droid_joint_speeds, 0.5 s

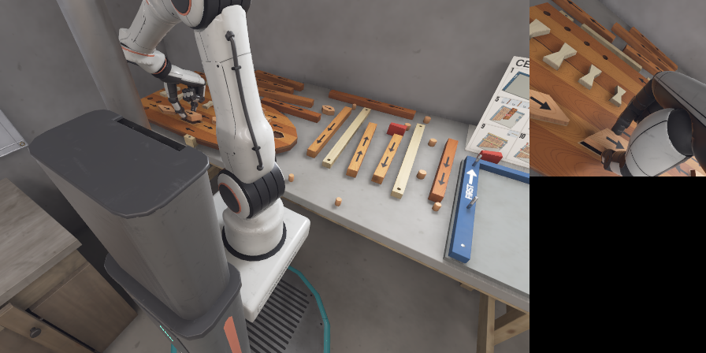R joints -76 5 114 -62 69 80, 300 457 934, 0 1 -100, 100 0 0, 12, tips 21 43 176, 22 89 178, 10 64 89, -14 60 80, -31 59 72. Torso joints 421. Base. Camera -258 -247 1409, 60 40 -69, 55 -84 -1

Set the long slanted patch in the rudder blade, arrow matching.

[0.00, 0.02, 0.03, 0.00, -0.05, 0.04, 1.00, 0.000, 0.000, 0.000, 0.000, 0.000, 0.000, 0.000, 0.000, 0.000, 0.000, 0.000, 0.000, 0.000, 0.000, 0.000, 0.000, 0.000, 0.000, 0.000]
